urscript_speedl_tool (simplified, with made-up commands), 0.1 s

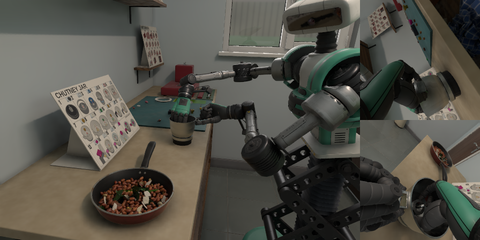R 22 384 1018, -8 100 3, -18 1 -98, 26, tips 15 19 124, 15 75 125, 7 43 74, -10 40 66, -21 39 60. L 89 352 1033, -92 30 -25, 26 0 -97, 12, tips 14 -28 124, 15 -65 125, 7 -45 63, -10 -43 56, -22 -41 51. Base. Camera 1244, 1 32 95, 100 -3 0

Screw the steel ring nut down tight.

right: speedl(in_tool([-0.001, 0.004, -0.001, -0.17, 0.04, -1.95]), a=5)
right: rq_move(184)
right: set_thumb([0.000, 0.000, 0.000])
right: set_index([0.000, 0.000, 0.000])
right: set_middle([0.000, 0.000, 0.000])
right: set_ring([0.000, 0.000, 0.000])
right: set_little([0.000, 0.000, 0.000])
left: speedl(in_tool([0.000, 0.000, 0.000, 0.00, 0.00, 0.00]), a=5)
left: rq_move(255)
left: set_thumb([0.000, 0.000, 0.000])
left: set_index([0.000, 0.000, 0.000])
left: set_middle([0.000, 0.000, 0.000])
left: set_ring([0.000, 0.000, 0.000])
left: set_little([0.000, 0.000, 0.000])
set_base([0.000, 0.000, 0.00])
